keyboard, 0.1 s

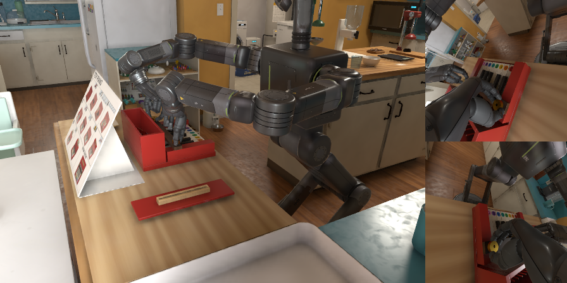R -222 463 1219, -11 99 -11, 97 9 -21, 17, tips 12 30 124, 24 63 125, 6 61 124, -10 40 63, -21 39 57. L -115 463 1007, -15 99 -8, -11 -9 -99, 17, tips 17 -32 124, 24 -63 125, 6 -65 125, -10 -40 64, -21 -39 58. Base. Camera 1416, 0 42 91, 100 -1 0

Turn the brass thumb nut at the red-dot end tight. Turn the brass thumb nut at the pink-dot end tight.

R> r1 s1 e10 x16 index -1 -1 0 middle 0 -2 0 ring 0 0 -1 little 0 1 0 L> s1 e10 x16 thumb -2 8 5 index 1 -4 2 middle 1 -3 2 ring 0 0 -2 little 0 -1 0
